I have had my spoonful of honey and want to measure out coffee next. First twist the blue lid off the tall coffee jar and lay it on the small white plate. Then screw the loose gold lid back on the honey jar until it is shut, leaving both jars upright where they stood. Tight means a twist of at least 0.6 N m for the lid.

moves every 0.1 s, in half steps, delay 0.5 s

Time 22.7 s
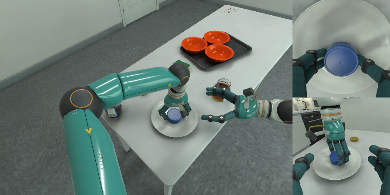C550 R548622342409521536537500593107t500437645i512562647m488561647e661587284 L515647347500600500403500477057t500538645i512465646m488464646e457570306

R565516498500518500500 L488444514500490500500t500513500m500485500
R567518499500518500500 L468444535500480500500i500492500m500492500
R564518509500518500500 L448456558500474500500
R562520520499518502500 L436472572500472500500
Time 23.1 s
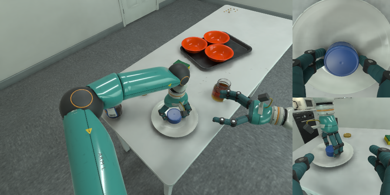C550 R560624339414521546547500588107t500437645i512562647m488561647e671596273 L515648347500600500403500477064t500542645i512462646m488461646e456571306

R557522530499518502500 L430482578502472501500
R547522539502516501500 L429484579502474501500
R537522544502516501500 L431484580502474501500
R528520544500514500500 L432486579500474500500
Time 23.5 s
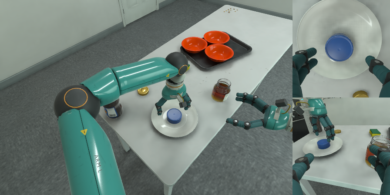C550 R574628339420522556558500582107t500437645i512562647m488561647e678604259 L512637351501600500405501469096t500557645i512444647m488444647e455567304

R514516540500512500500e489546512 L438490573500474500500
R494510534500510500500e481562517 L445492563502478501500
R484506528500508500500e478562518 L462506543502484501500
R484506521e481542517 L483524522502488501500
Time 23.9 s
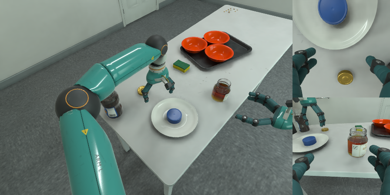C550 R586632345428521566567500574107t500437645i512562647m488561647e679609253 L497632367500600501413501450097t500557645i512443647m488443647e456569305

R489504512500502500500e489522512 L495526509
Re495508504 L499514502502498501500
L500502500
hold
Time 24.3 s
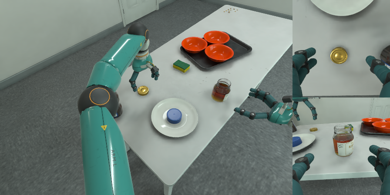C550 R589636354434521572574500567107t500437645i512562647m488561647e677620255 L483629383501600500424501435097t500557645i512443647m488443647e466575310

Rt500501500i500499500 Lt500498501m500501500
R491502511t500507500i500495500m500496500 L500512504t500493500i500504500m500505500
R477506528t500506500 L498528512
R466512543i500495500 L496542519t500496500i500504500m500505500
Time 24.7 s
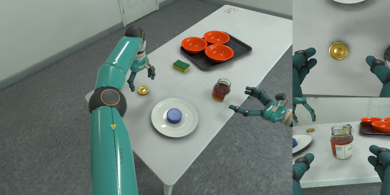C550 R587637357436521574575501566107t500437645i512562647m488561647e674626257 L480634385500600501428501431097t500557645i512443647m488443647e468578311

R460514549i500495500m500496500 L498548520i500504500m500505500
R461512547t500501500i500495500m500496500 L498546515i500504500m500505500
R464510542t500501500i500495500m500496500e466518543 L500544507t500499500i500505500m500505500
R472510532t500503500i500495500m500496500e472512532 L501536503t500497500i500505500m500505500
